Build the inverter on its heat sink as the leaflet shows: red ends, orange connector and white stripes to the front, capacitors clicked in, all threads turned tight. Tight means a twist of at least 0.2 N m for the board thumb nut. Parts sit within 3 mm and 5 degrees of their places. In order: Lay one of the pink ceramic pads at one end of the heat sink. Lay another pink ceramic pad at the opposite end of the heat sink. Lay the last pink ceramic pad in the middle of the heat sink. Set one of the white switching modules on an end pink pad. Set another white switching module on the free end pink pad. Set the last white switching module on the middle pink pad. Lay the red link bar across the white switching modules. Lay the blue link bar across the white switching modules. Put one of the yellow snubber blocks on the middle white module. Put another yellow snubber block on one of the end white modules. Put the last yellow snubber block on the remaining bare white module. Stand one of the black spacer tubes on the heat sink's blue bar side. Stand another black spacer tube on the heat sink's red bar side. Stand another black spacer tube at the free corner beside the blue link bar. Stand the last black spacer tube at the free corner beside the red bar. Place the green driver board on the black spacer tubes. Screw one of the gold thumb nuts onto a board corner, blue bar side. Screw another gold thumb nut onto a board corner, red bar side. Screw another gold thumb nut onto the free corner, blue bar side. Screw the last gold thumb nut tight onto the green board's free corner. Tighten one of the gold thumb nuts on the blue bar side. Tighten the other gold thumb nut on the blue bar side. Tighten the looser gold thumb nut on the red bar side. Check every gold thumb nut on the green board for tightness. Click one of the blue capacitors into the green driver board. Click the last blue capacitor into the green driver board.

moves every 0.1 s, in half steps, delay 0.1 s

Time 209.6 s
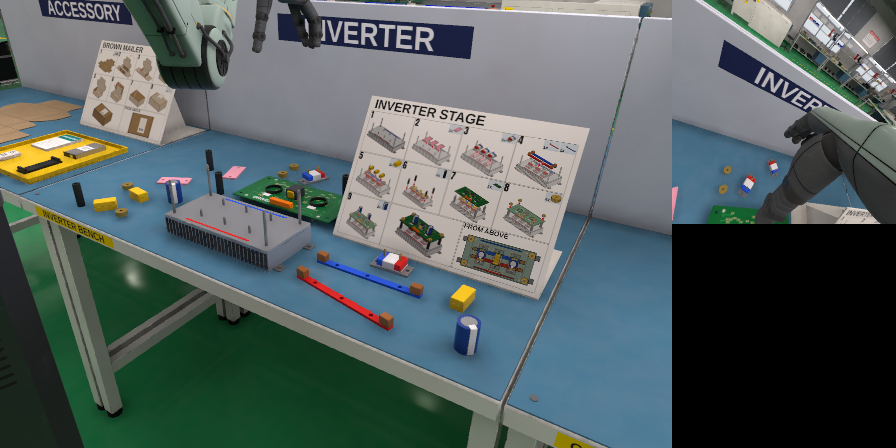C527 R469541557500600500578500562115t519487648i527625649m505626650r484626645e441534466

hold
E490500
E466500
E440500
E427500
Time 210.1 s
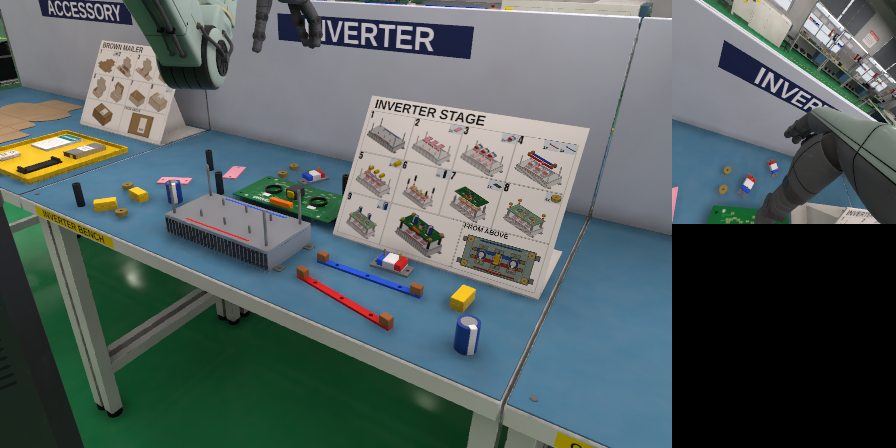C527 R469541557500600500578500562115t519487648i527625649m505626650r484626645e441534466

E437500
hold
hold
hold
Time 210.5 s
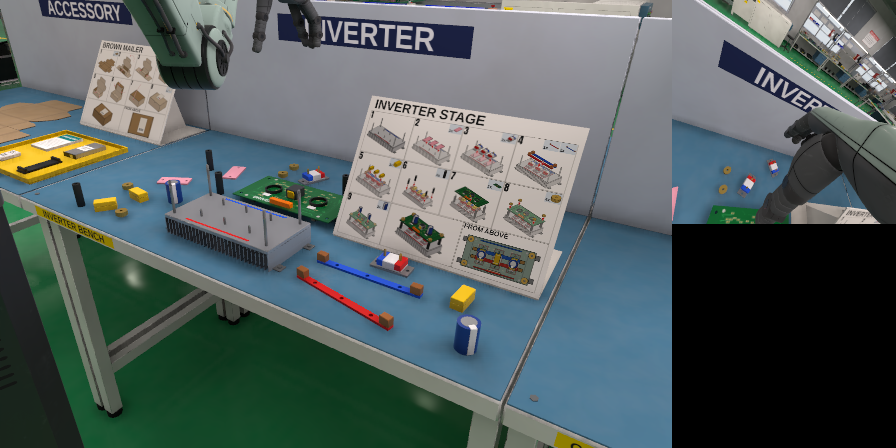C527 R469541557500600500578500562115t519487648i527625649m505626650r484626645e441534466

hold
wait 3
Rm500499500
Ri498500500m500486501r500492501
Ri495500500m501449484r500462497
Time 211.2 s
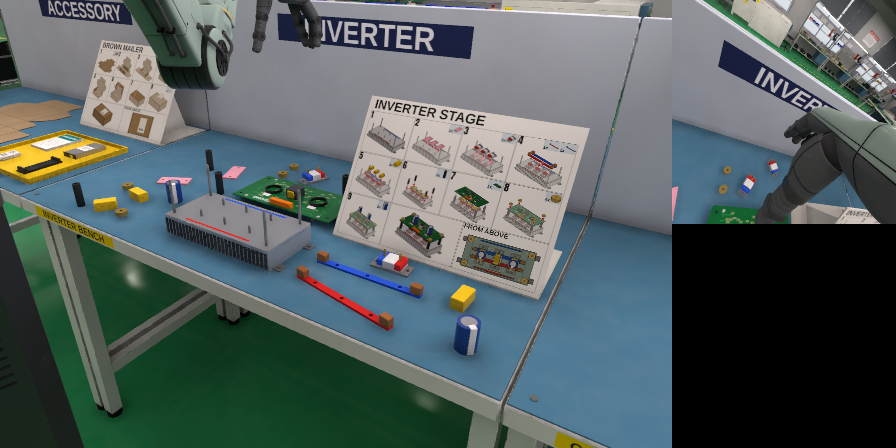C527 R469541557500600500578500562115t519487648i527625649m505621650r484624646e441534465

Ri493500499m502433456r502429468
Rm502451448r502438444
Rm502481464r504469443
Rm501496485r501494468
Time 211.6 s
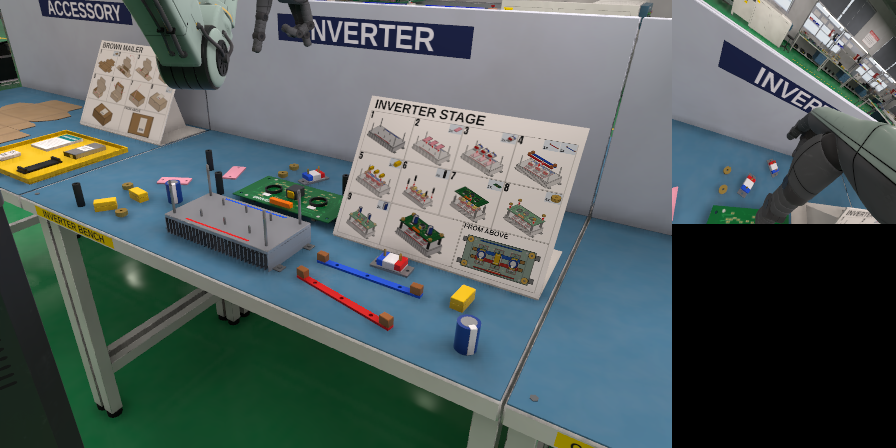C527 R469541557500600500578500562083t519487647i520625648m507554598r486549592e441534466

Rm500498492
Rm500500495r500500496
R493506498501498501500t500502501i500491502
R473524498503492503500t500506501i500487502m500500499r500500499
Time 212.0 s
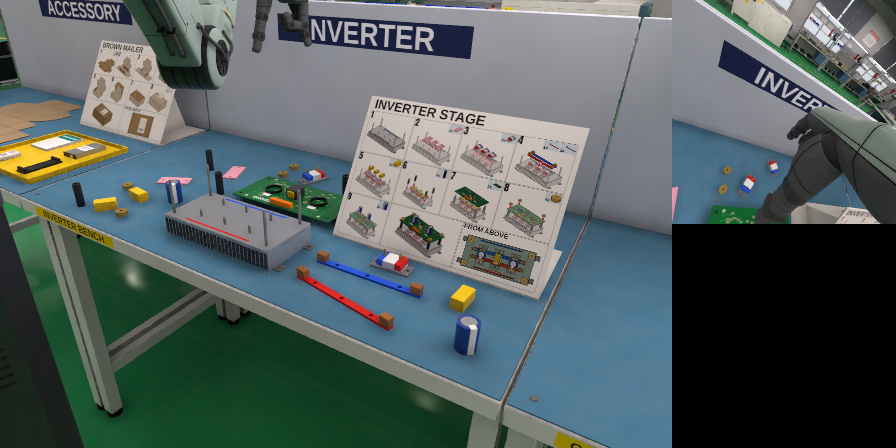C527 R468541557500600501578500563081t520487648i520623649m508553590r486549580e441535465

R451546497504484504500t500509501i500486501
R431564497508478506500t500511501i500489500
R419576497510476507500i500490500
R415580495510474510500t500506499i500490495
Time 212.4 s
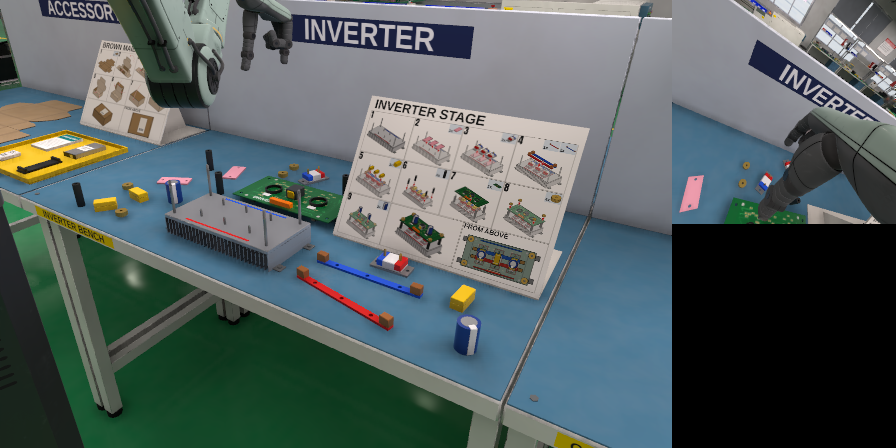C527 R454555557495600505568500574059t520500650i520605650m508552590r486549580e437542455

R414582497508472512500t500505499i500490489
R414584497508472512500t500507499i501491484
R414584497507472513500t500508499i501497492
R411582497507472513500t500509494i501497492
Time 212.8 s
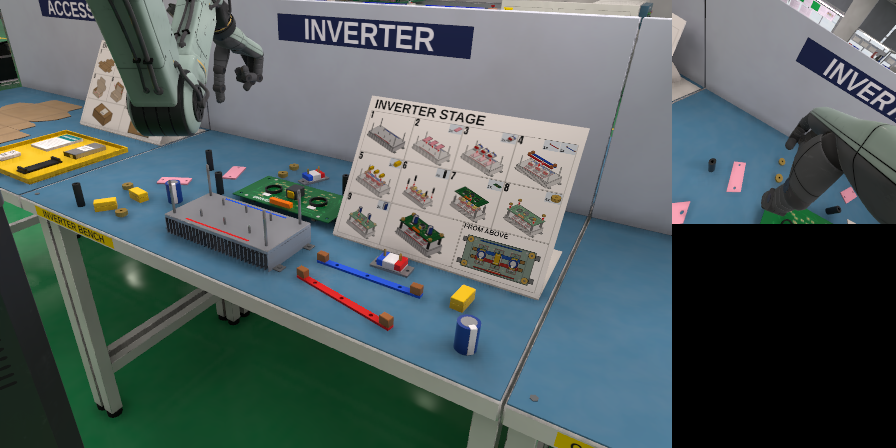C527 R434573556486599508550500586045t520508649i521592635m508552590r486549580e433549443

R412582498508472514500t501510487
R414584497508472514500t502511482
R415584498505472514500t501513492i501493497m500500499r500500499
R415584498504472513500t498497504i500499500r501500500
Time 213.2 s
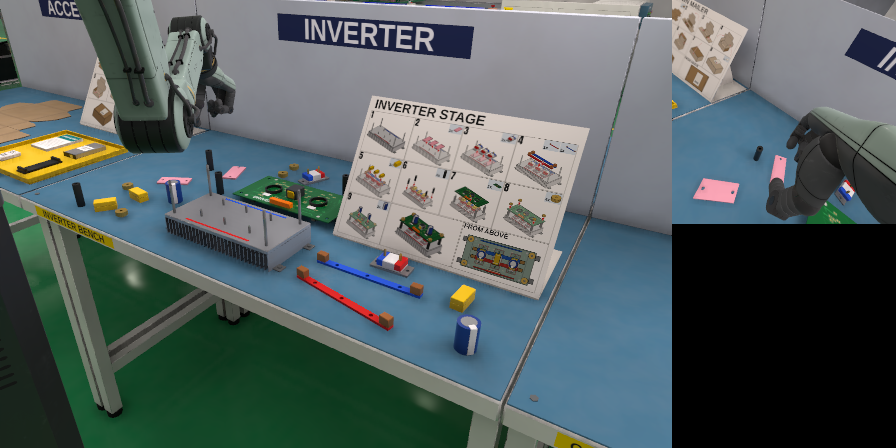C527 R414591556474596508531501595028t522523633i522589630m508552590r486549579e431552437

R417580500504474513500t500499498r500500501
R422576500504476513500t501499493r500500501
R434568500504480513500m500500501
R455556499503486509500i500501500
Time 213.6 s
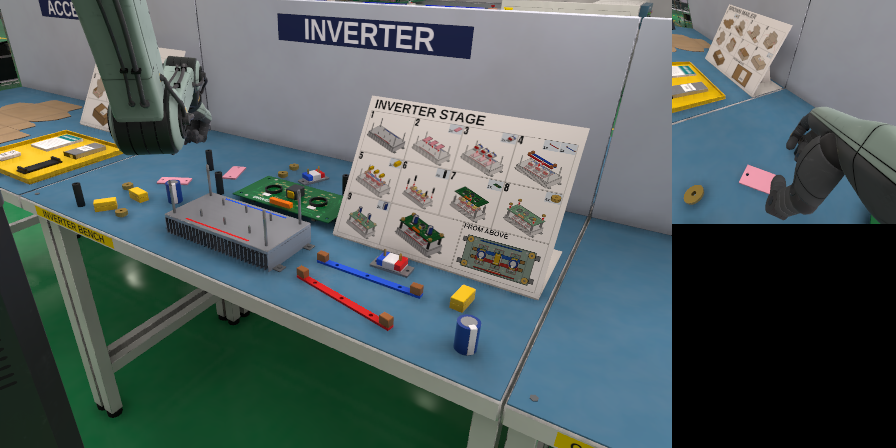C527 R397608555465594504513500599029t522523629i522589631m508552589r487549580e429552437

R473538501501490504500
R490518501
hold
R500500500
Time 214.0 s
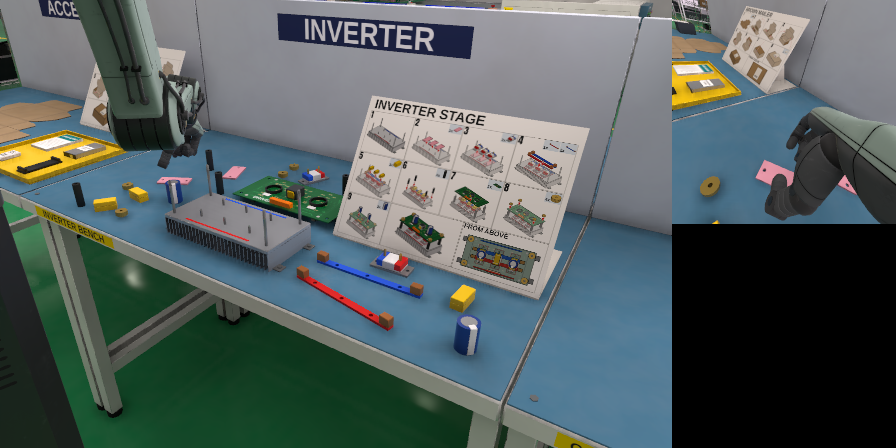C527 R393614555463593503508500600029t522523629i522590631m508552590r487549580e428551438

hold
R501508501
R504532502501500501500
R504548502
R501546501
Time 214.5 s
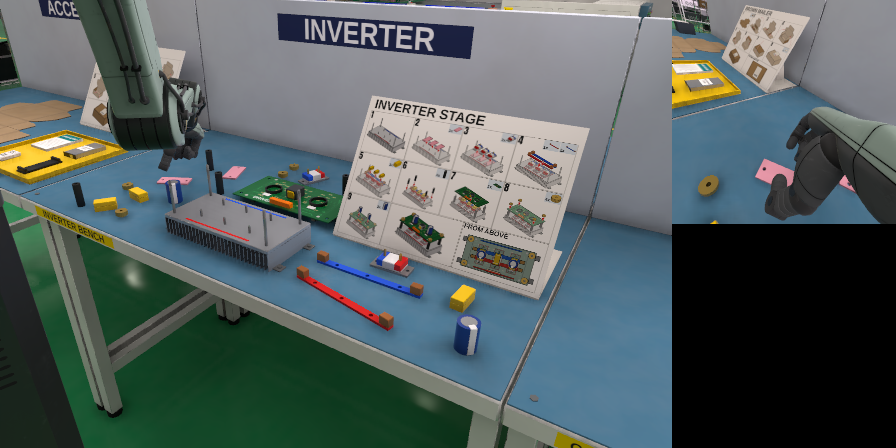C527 R394618555463593503508500600029t522523629i522590631m508552590r487549580e428551440

R501532501
R500516500500500500500
hold
hold
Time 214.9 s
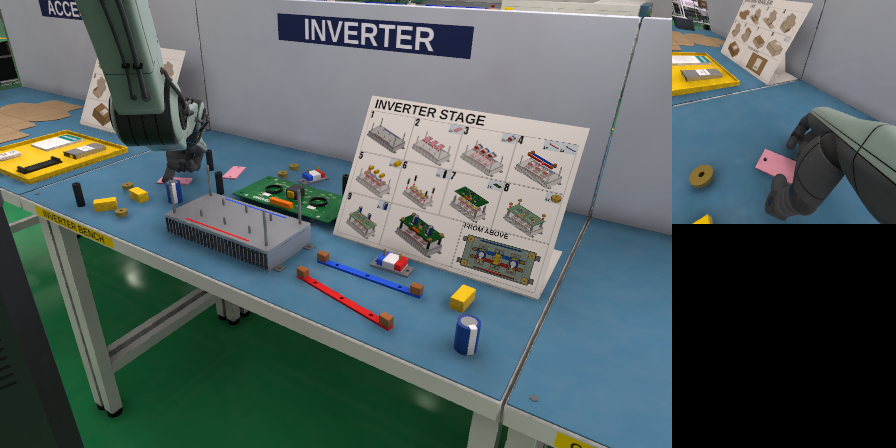C527 R394624556462593503508500600029t522523629i522590631m508552590r487549580e428550441

hold
R499502499
R500506500
R500510500
R500510500
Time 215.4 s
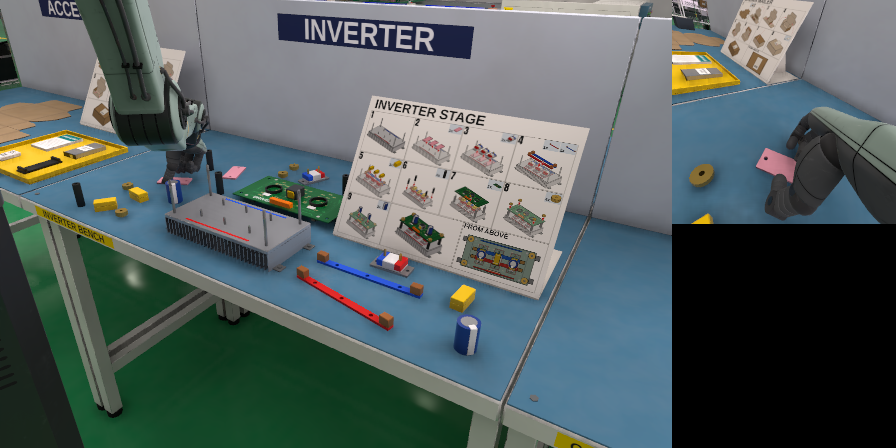C527 R394625556462593503508500600029t522523629i522590631m508552590r487549580e428550442

R500510500
R500510500
R501512499
R500510500
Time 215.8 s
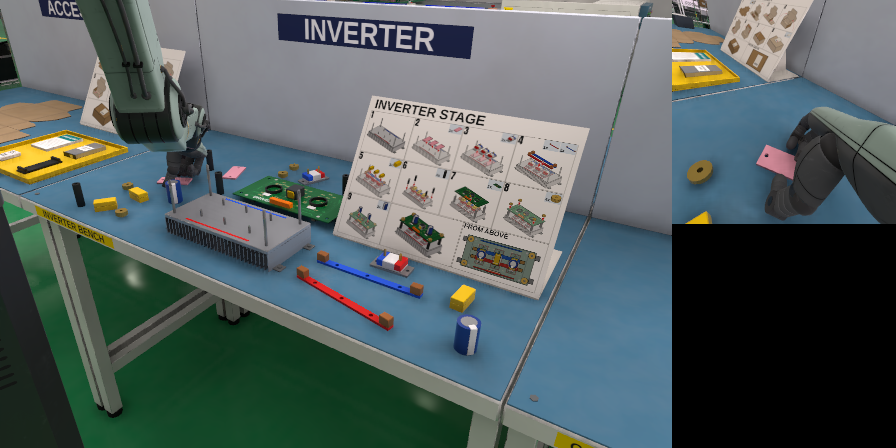C527 R394628556462593503508500600029t522523629i522590630m508552590r487549580e428550442

R500512500
R500500500
hold
R500500500t499500500
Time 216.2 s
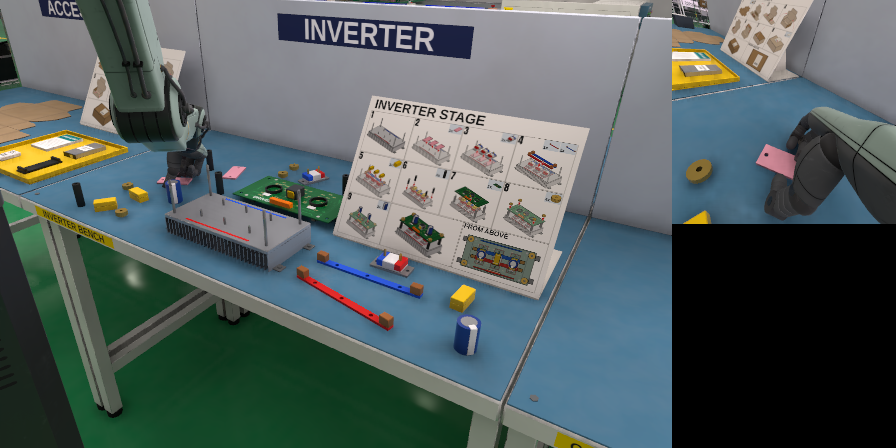C527 R394628556462593503508500600029t522523629i522589630m508552590r487549580e428550442

hold
hold
hold
Rt500503500i500497500
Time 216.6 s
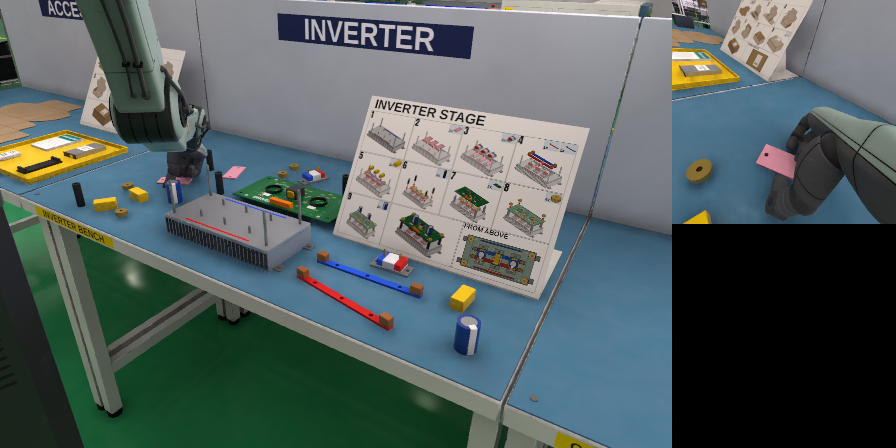C527 R394628556462593503508500600029t522523629i522590630m508552590r487549580e428550442

Rt501505500i501495500
hold
Rt500504500i500495500
Rt500503500i500495500
